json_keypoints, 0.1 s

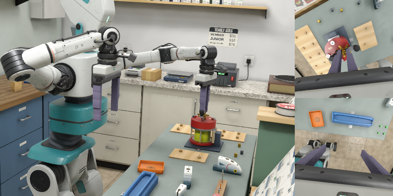R 320 -340 271, 0 0 -100, 0 -100 0, 128. L 550 217 180, 0 0 -100, -25 -97 0, 17. Base. Camera 877 -1584 654, -31 92 -23, 94 33 5
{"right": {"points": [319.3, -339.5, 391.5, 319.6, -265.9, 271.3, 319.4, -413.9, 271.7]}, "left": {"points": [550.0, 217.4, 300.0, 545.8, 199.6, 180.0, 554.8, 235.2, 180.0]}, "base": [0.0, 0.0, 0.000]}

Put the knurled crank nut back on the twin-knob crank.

{"right": {"points": [319.8, -339.4, 391.3, 320.1, -265.8, 271.1, 319.9, -413.8, 271.5]}, "left": {"points": [550.5, 216.9, 297.1, 544.1, 192.0, 177.0, 557.4, 241.9, 177.1]}}
